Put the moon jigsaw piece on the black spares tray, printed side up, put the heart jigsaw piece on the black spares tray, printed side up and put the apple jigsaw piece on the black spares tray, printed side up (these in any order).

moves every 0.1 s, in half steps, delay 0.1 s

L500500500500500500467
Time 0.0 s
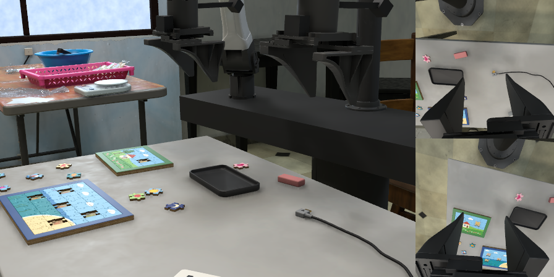C514 R498538518499600499558500418075 L545539451502600500558499418075

R484500510 L492508512500502500500
R456498525497500501500 L477520529499504497500
R423500540 L459532551499508497500
R390502551 L443540570499510497500
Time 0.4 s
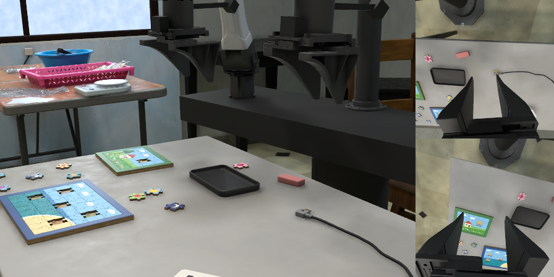C514 R494539520499600499558500419075 L543540454502600500556499417042

R384500555500500500500 L434542581498510499500
R393500555 L428544587497510501500
R422500537 L427546591496510503500
R455502523 L428548594497510501500
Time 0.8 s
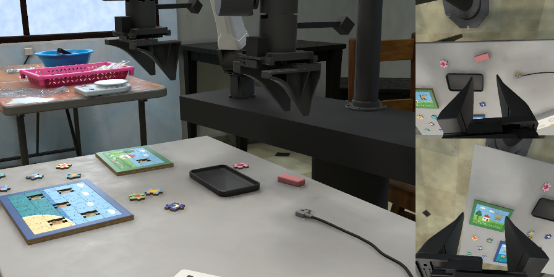C514 R476539529498600499558500419075 L533547468504600499551498414042

L427548595497510501500
L425548595498510499500
L431554586498510499500
L441562576498510499500
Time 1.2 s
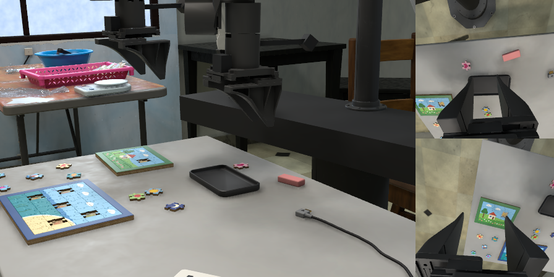C514 R472539531498600499558500418075 L522555484504600499546497411042

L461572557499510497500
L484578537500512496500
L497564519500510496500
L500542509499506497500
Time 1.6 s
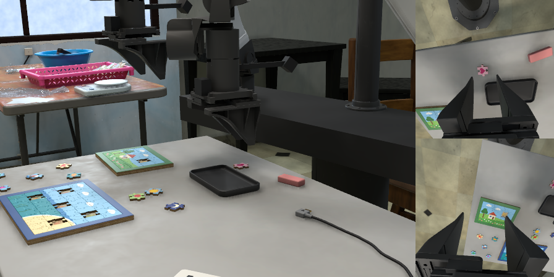C514 R472539531498600499558500418075 L516566492506600498540496408042

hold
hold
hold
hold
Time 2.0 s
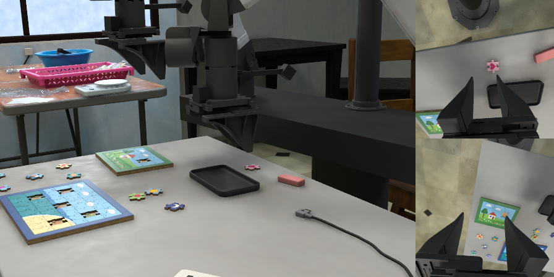C514 R472539531498600499558500418075 L516568493505600498539496408042

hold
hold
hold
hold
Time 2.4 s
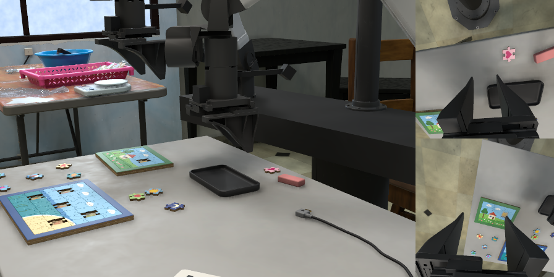C514 R472539531498600499558500418075 L516568493505600498539496408042

L518494491500500500500
L530478479502498501500
L549474468501496503500
L553480459
